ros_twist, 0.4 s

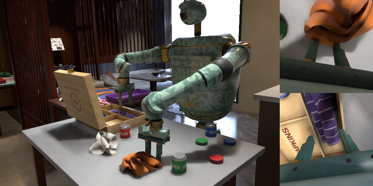R 421 -254 99, 0 0 -100, -100 -1 0, 59. L 639 225 14, 6 0 -100, 28 -96 1, 33. Base. Camera 1170 835 437, -61 -77 -21, -78 63 -5

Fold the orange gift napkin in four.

right_twist: {linear: {x: 0.000, y: 0.000, z: 0.000}, angular: {x: 0.00, y: 0.00, z: 0.00}}
right_gripper: {position: 0.059}
left_twist: {linear: {x: 0.001, y: 0.000, z: -0.007}, angular: {x: 0.00, y: 0.00, z: 0.02}}
left_gripper: {position: 0.028}
cmd_vel: {linear: {x: 0.000, y: 0.000}, angular: {z: 0.000}}
